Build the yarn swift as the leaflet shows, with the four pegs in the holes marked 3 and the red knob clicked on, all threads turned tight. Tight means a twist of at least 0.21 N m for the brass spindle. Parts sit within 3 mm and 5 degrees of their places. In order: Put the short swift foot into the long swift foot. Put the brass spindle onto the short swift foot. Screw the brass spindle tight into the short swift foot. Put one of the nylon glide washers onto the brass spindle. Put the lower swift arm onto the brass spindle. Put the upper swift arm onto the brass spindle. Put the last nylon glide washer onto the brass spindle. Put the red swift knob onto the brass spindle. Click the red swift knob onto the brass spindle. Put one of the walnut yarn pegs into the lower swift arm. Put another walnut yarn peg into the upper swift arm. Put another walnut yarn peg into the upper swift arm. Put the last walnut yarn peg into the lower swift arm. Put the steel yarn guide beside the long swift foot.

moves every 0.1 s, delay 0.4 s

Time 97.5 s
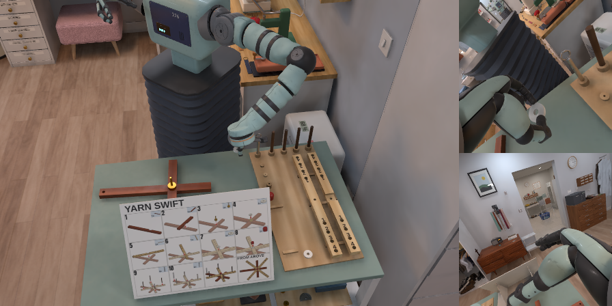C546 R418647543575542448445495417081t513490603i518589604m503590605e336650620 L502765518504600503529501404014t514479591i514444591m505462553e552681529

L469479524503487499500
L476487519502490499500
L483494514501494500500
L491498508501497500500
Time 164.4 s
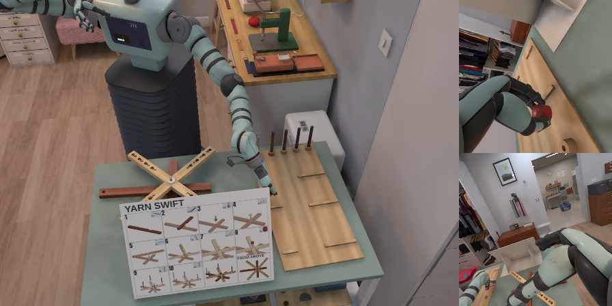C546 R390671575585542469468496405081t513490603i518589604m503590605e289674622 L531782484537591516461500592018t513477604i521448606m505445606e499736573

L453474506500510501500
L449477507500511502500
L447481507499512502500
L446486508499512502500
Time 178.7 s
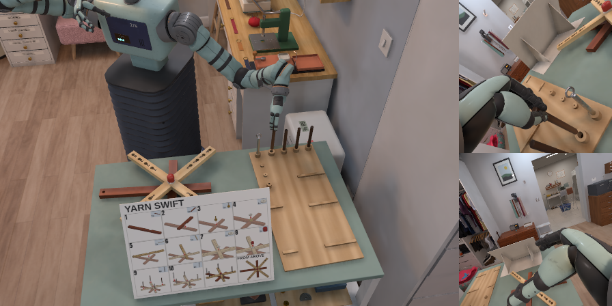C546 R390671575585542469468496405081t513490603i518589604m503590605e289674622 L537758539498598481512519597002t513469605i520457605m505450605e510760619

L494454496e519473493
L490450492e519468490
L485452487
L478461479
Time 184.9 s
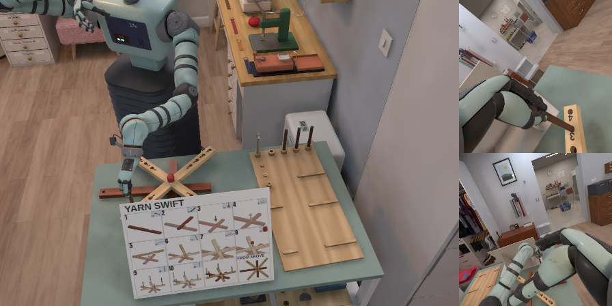C546 R389671575585542469468496405081t513490603i518589604m503590605e289673622 L417757463499599485512515598003t513469605i520457605m505450606e458733555

Lt500506500i500492500m500494500
Lt500508500i500487500m500492500
Lm500494500
Lm500498500
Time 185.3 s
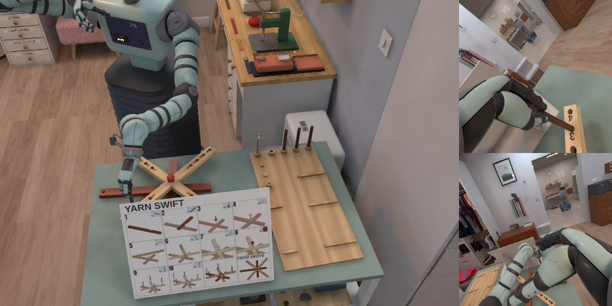C546 R389671575585542469468496405081t513490603i518589604m503590605e289673622 L417757463499599485512515598007t513471605i520456605m505448606e458733555

hold
hold
hold
L500495502
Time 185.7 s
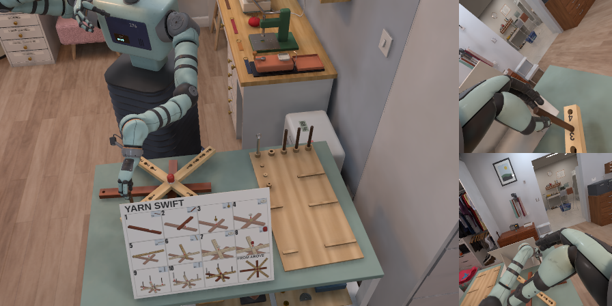C546 R389671575585542469468496405081t513490603i518589604m503590605e289673622 L417757463499599485512515598023t513478605i520444605m505441606e458733555

L501490502
L501482502
L501476502t500502500i500498501m500499500
L503475504
L506477507499501501500i500499500
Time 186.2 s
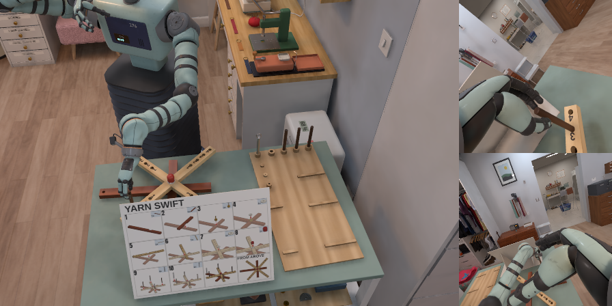C546 R389671575585542469468496405081t513490603i518589604m503590605e289673622 L417756463499599485512515598025t513479605i520442605m505442606e458733554

L516480514
L526483521
L534485527
L538485531
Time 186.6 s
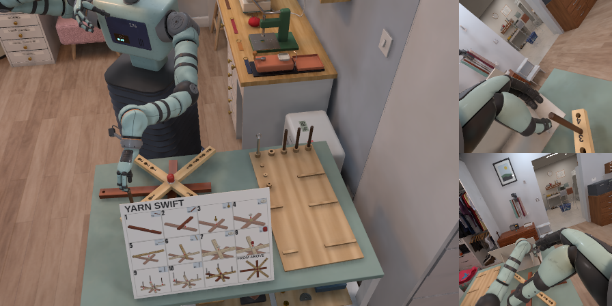C546 R389671575585542469468496405081t513490603i518589604m503590605e289673622 L418747464499599485513515598027t513480605i520440606m505441606e458730553

L540485532
L541486533
L541487533
L540487532
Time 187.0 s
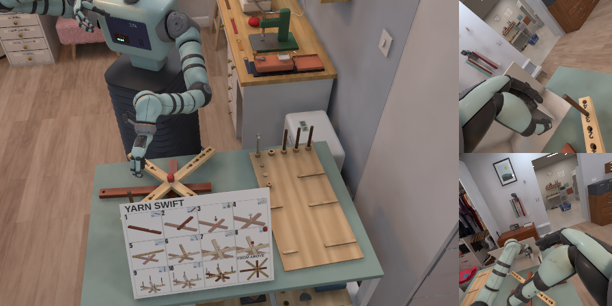C546 R389671575585542469468496405081t513490603i518589604m503590605e289673622 L430740473498599483513517598028t513481605i520441605m505441606e470733557

L540487532
L541487532501499500500
L542488532
L542489532500500500500
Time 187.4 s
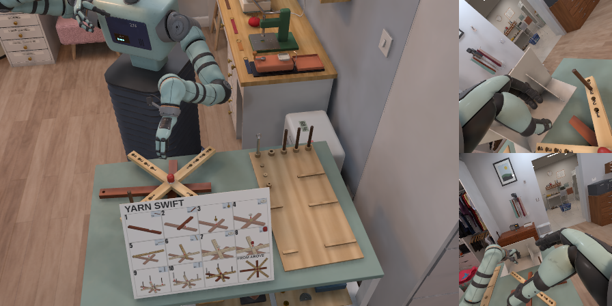C546 R389671575585542469468496405081t513490603i518589604m503590605e289673622 L447735487498599483513517598028t513481605i520441605m505441606e487736565

L542490531
L543492529e523502530
L545496527e517508529
L546500526e513511528
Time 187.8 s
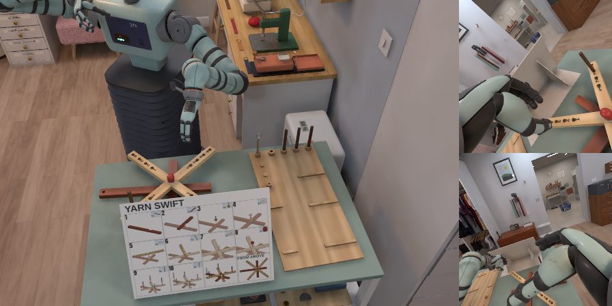C546 R390671575585542469468496405081t513490603i518589604m503590605e289674622 L466730500498598483513517598028t513481605i520441605m505441606e504735576

L547504524e509515527
L547508522
L547512522
L546515522500499500500
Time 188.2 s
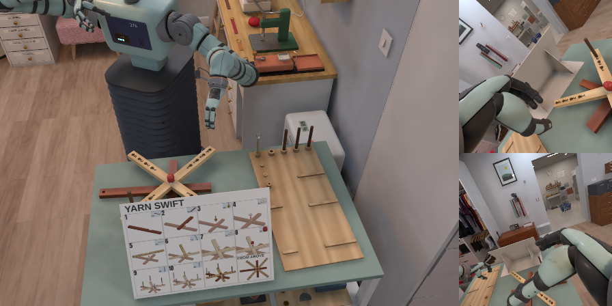C546 R389671575585542469468496405081t513490603i518589604m503590605e289674622 L485728513498598482513518597028t513481605i520441605m505441606e514736590

L545517522e497519521
L545518521e495517518
L545519521e496513516
L545520521e497511515
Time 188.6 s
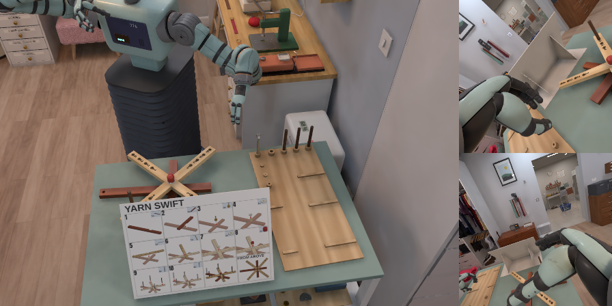C546 R390671575585542469468496405081t513490603i518589604m503590605e289674622 L505732522498598482513518598028t513481605i520441605m505441606e517743602

L544521521e497510512
L543521521
L541521519500500500500
L536519517
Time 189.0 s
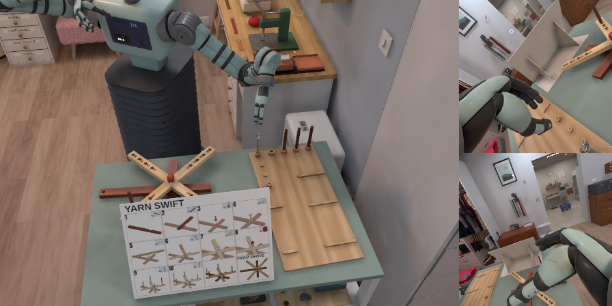C546 R390671575585542469468496405081t513490603i518589604m503590605e289674622 L525741531497598482512519597028t513481605i520441605m505441606e515751611

L527517514
L517513510500499499500
L508507505
hold
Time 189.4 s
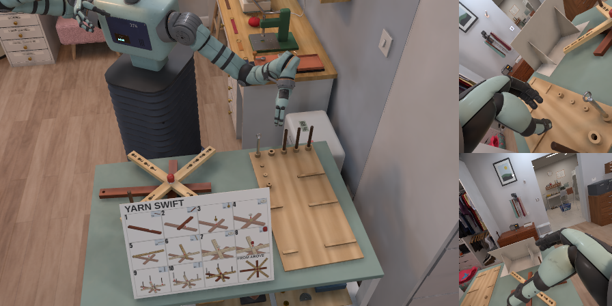C546 R390671575585542469468496405081t513490603i518589604m503590605e289674622 L543750539497598481513519597028t513481605i520441605m505441606e515754615

hold
hold
L499503502
L499509502e494507497
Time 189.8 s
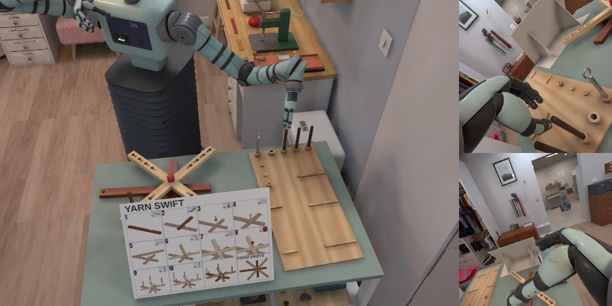C546 R390671575585542469468496405081t513490603i518589604m503590605e289674622 L550755542497598481512519597028t513481605i520441605m505441606e514755617

L500513501e492508496
L499515501e492508498
L499513501e493507499
L499511501t500496500i500503500m500504500
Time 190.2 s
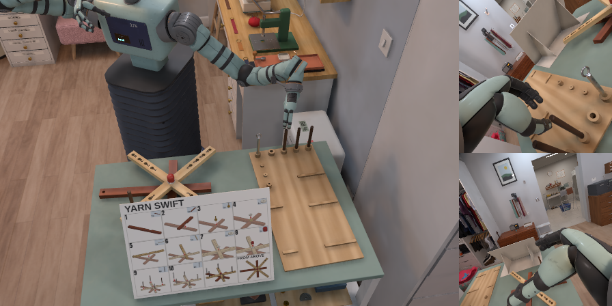C546 R390671575585542469468496405081t513490603i518589604m503590605e289674622 L550757542498598481512519597028t513481605i520441605m505441606e514755617

L499507501t500494500i500505500m500506500
L499503501t500494500
L500501502t500495500i500505500m500506500
Lt500495500i500505500m500506500
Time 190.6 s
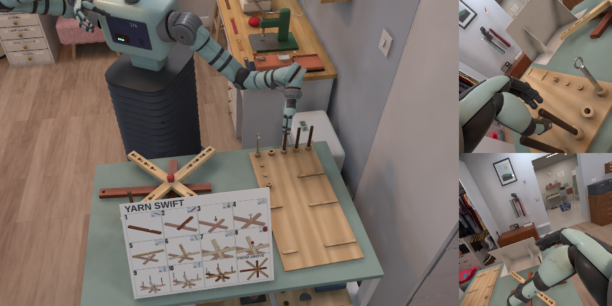C546 R390671575585542469468496405081t513490603i518589604m503590605e289674622 L550763542497598481512519597028t513481605i520441605m505441606e510759616

Lt500495500i500505500m500506500
L499498501t500495500i500505500m500506499
Lt500495500i500505500m500506499
Lt500499500i500506500m500506500
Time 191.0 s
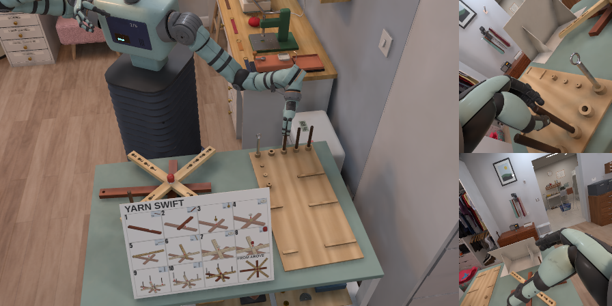C546 R390671575585542469468496405081t513490603i518589604m503590605e289674622 L550766542498598481512519597015t513475605i520447605m505448606e509760616

Lt500495498i499502499m500501499
Lt501491497i499503498m500502498
L500496501t501488496
L500492501i499504498m500503498
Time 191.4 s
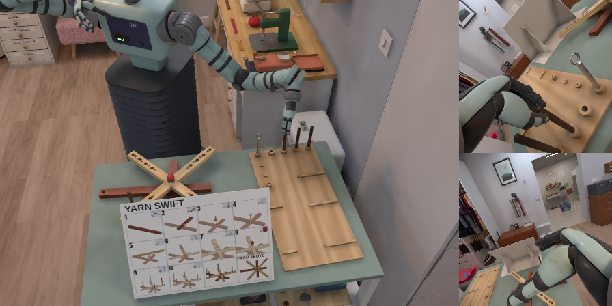C546 R390671575585542469468496405081t513490603i518589604m503590605e289674622 L550766542498598481512519597006t513471605i521451606m505454606e509760616

L499488501i498506498m500505498
L499484501
L499482502i498507498
L499484502
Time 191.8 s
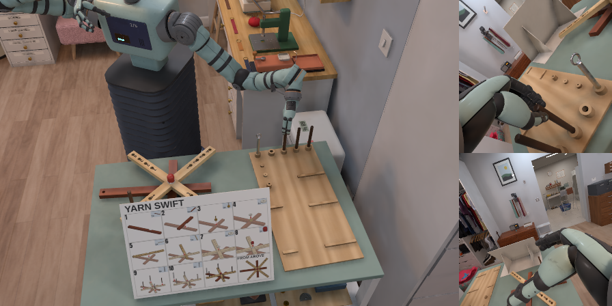C546 R390671575585542469468496405081t513490603i518589604m503590605e289674622 L550765542498598481512519597004t513469604i521451605m505454605e509760616

L500490501
L500495501i499508497m500502499
hold
hold
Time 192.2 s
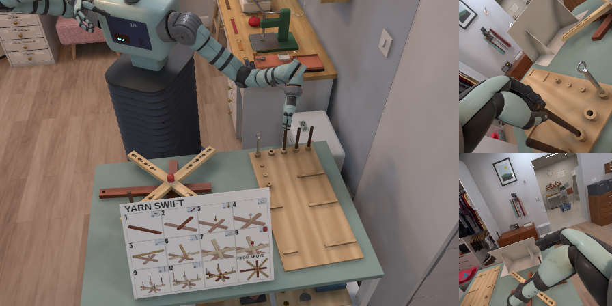C546 R390671575585542469468496405081t513490603i518589604m503590605e289674622 L549759542498598481512519597003t513468604i520450606m505456605e512757617

L497488500e502497496
L494477497
L486470490
L477467484
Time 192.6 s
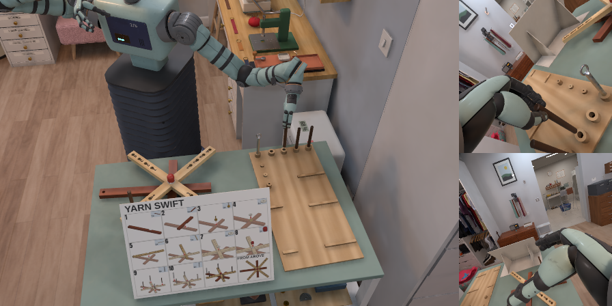C546 R390671575585542469468496405081t513490603i518589604m503590605e289674622 L550757542498598481512519597003t513469604i521451605m505455605e513756617

L469468479500502500500
L464471476500503500500e503487482
L459475479500505500500e501490482
L455478483499506501500
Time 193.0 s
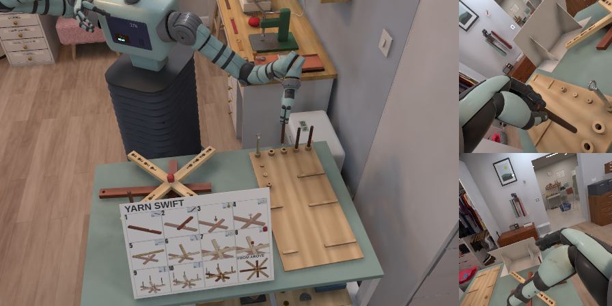C546 R390671575585542469468496405081t513490603i518589604m503590605e289674622 L545748538498598482512519598003t513469604i521451605m505455605e515753615

L453481488499507501500
L451483492500508501500
L449486495500508501500e499494490
L449487497500507501500e498495489
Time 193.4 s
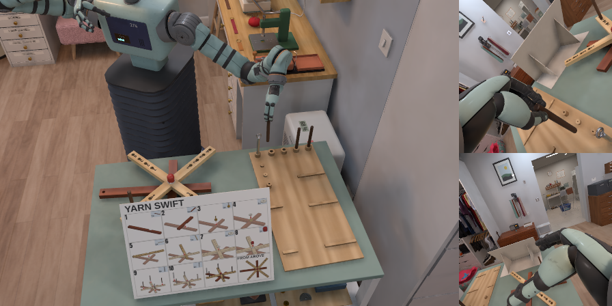C546 R389671575585542469468496405081t513490603i518589604m503590605e289674622 L529737528497598482517518597003t513469604i521451605m505455605e518747609

L448488499500507501500e499493489
L447490500500508501500e499493489
L447492500500508502500e498493487
L448495501500508502500e496494486
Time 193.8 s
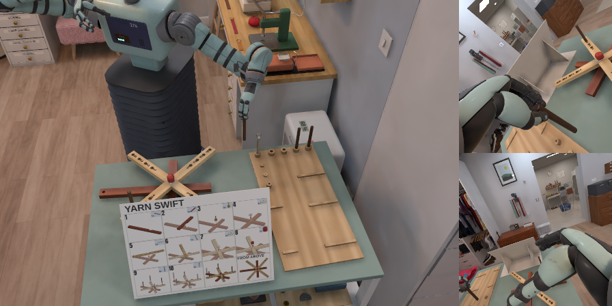C546 R390671575585542469468496405081t513490603i518589604m503590605e289674622 L507731524495598483528518594003t513469604i521451605m505455605e518743605

L448498501500507501500e494496484
L447501501500507501500
L447505501500508502500
L448508501499508502500e487503481
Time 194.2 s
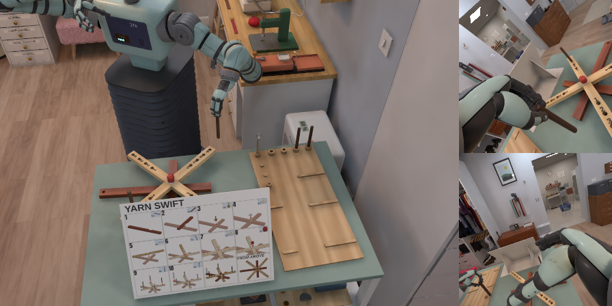C546 R389671575585542469468496405081t513490603i518589604m503590605e289674622 L484728523493599484537517591003t513469604i521451605m505455605e518739600

L449511501499507501500e483508479
L449513502500508501500e480510479
L450516502500508501500e477513480
L451519501500507501500e474516481
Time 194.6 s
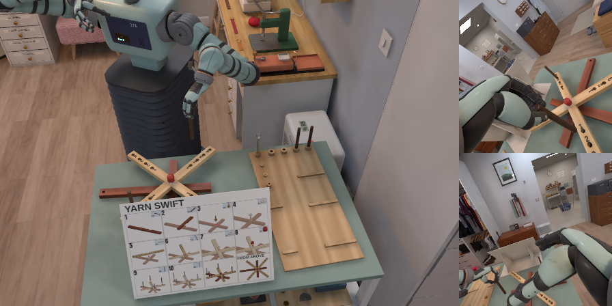C546 R389671575585542469468496405081t513490603i518589604m503590605e289674622 L462730523491599486547517587003t513469604i521451605m505455605e515736592

L451521501500506501500e472519483
L452521501e469519484
L455521502499502501500e469520487
L460520502e471519491
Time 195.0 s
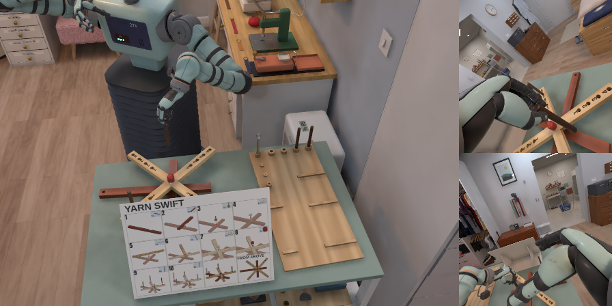C546 R390671575585542469468496405081t513490603i518589604m503590605e289673622 L440737523489599487556517581003t513469604i521451605m505455605e508740583

L470517501e477516496
L481512501e484512499
L491506502
L497501502t502491497m500501499
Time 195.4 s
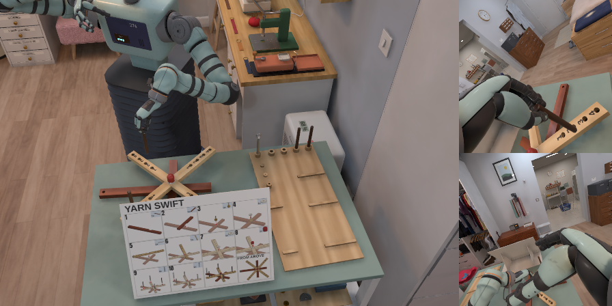C546 R389671575585542469468496405081t513490603i518589604m503590605e289674622 L420747523488599488559517579003t513469604i521451605m505455605e495747576

hold
hold
hold
L501500501
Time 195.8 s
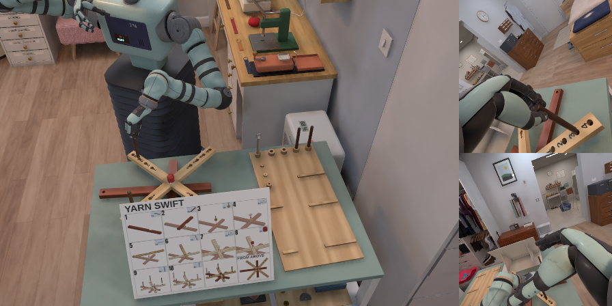C546 R389671575585542469468496405081t513490603i518589604m503590605e289674622 L413752523487598488559517579003t513469604i521451605m505455605e488752575

L501502501
L501502501
L500502502
L500502502
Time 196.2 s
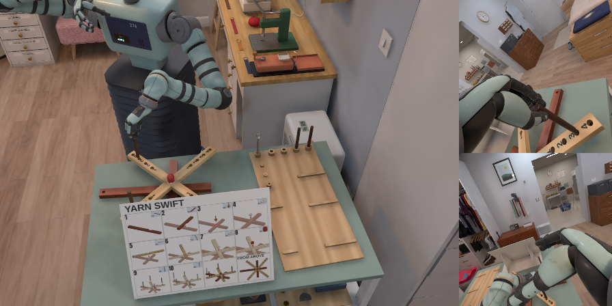C546 R389671575585542469468496405081t513490603i518589604m503590605e289674622 L413752523487598487559518578003t513469604i521451605m505455605e488752575

L500502501
L500502501
L500502501
Lt502491497i497508497m500501500
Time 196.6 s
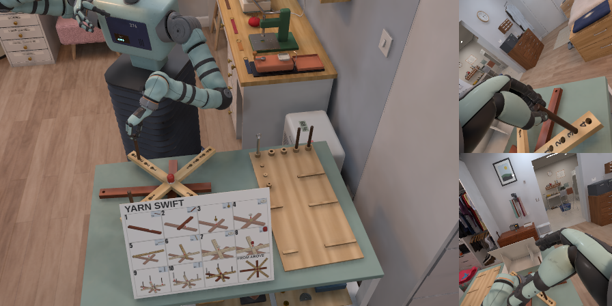C546 R389671575585542469468496405081t513490603i518589604m503590605e289674622 L413754523487598488559518578003t513469604i521451605m505455605e488753576

hold
hold
L500501501501500500500
L500504501502500499500
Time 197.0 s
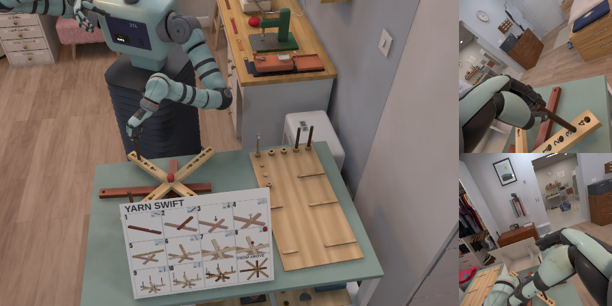C546 R389671575585542469468496405081t513490603i518589604m503590605e289674622 L413755523487598487559518578003t513469604i521451605m505455605e489754577

L500504502
L500502502t501493498i499506498
Lt500498499i500502499
Lt500501500i500499500m500499500
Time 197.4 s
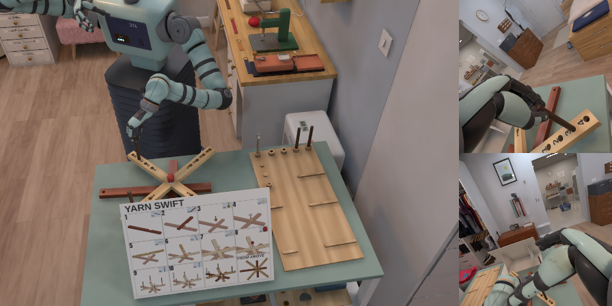C546 R389671575585542469468496405081t513490603i518589604m503590605e289674622 L414756523487599489559517579003t513469604i520451605m505455605e489754577

Lt500501500i500499500m500498500
Lt500502500i499498500m500497500
Lt500502500i499498500m500497500
Lt500506500i500495500m500492500
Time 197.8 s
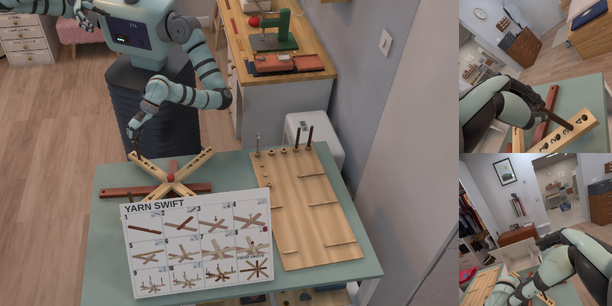C546 R389671575585542469468496405081t513490603i518589604m503590605e289674622 L414757523488599489560516579004t513469604i520450606m505455605e489754578

Lt500508500i500493500m500489501
Li500495500
Lm500495500
Lm500498500
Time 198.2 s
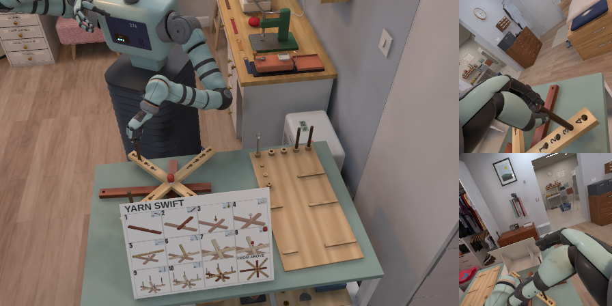C546 R389671575585542469468496405081t513490603i518589604m503590605e289674622 L414757523488599489560516579009t513472604i519448606m505452605e489754578

hold
L500498501
L500494501
L499489501
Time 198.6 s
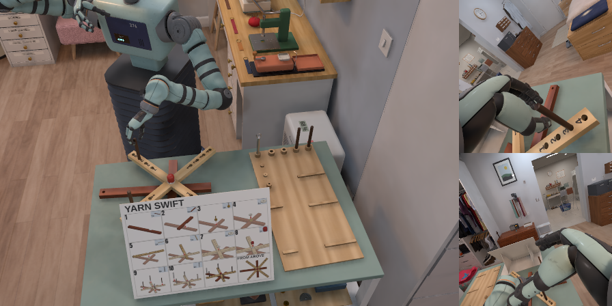C546 R389671575585542469468496405081t513490603i518589604m503590605e289674622 L414757523488599489560516579024t513479604i519442606m505442605e489754578

L499482501
L500476501499500500500t500502500i501499500m500498500
L503475501499500501500
L509476503e505489495
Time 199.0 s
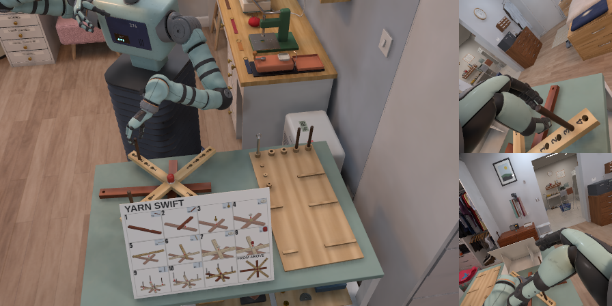C546 R389671575585542469468496405081t513490603i518589604m503590605e289674622 L414756523488599489560516579025t513479604i519442606m505442605e489754577

L521480505
L533483507499499500500
L543484509499496500500
L549484511500494500500e533490524
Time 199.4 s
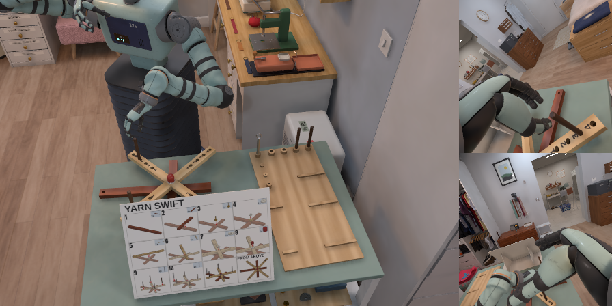C546 R389671575585542469468496405081t513490603i518589604m503590605e289674622 L415747523487599488559517579027t513480604i520441606m505440605e490748573

L551485511500492500500e531492527
L550487510500491499500e529492529
L550488510500491499500e525494530
L551488511500492499500e520497530
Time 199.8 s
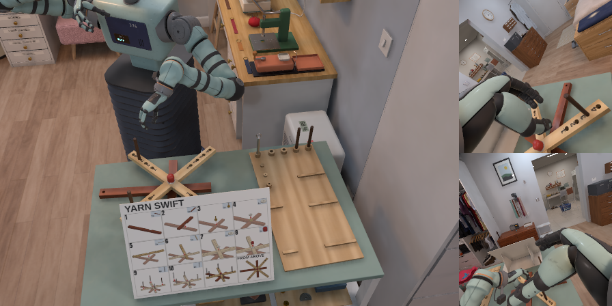C546 R389671575585542469468496405081t513490603i518589604m503590605e289674622 L430740526487598487556518581028t513481604i520441606m505440605e500743578

L552490510501492499500e516500529
L552492510501491499500e513502529
L552496509500491499500e509506528
L552501508500491498500e506510527
